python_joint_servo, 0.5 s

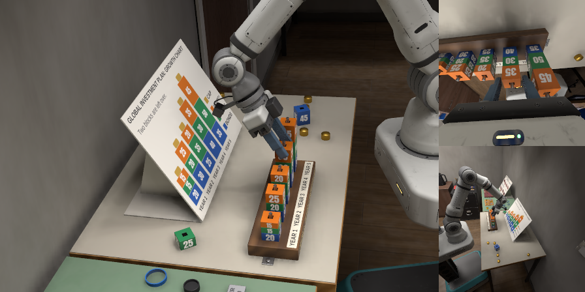R joints -3 24 114 11 71 15, 425 57 132, -48 16 -86, -32 -95 0, 46. Torso joints 454. Base. Camera 594 1162 861, -2 -84 -54, -99 8 -8
arm.servo_j([-0.045, 0.416, 1.991, 0.192, 1.239, 0.258])
arm.gripper.move(0.046)
torso.move(0.454)
base.move(0.000, 0.000, 0.000)

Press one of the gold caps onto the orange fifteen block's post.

arm.servo_j([0.005, 0.267, 1.973, 0.159, 1.407, 0.250])
arm.gripper.move(0.036)
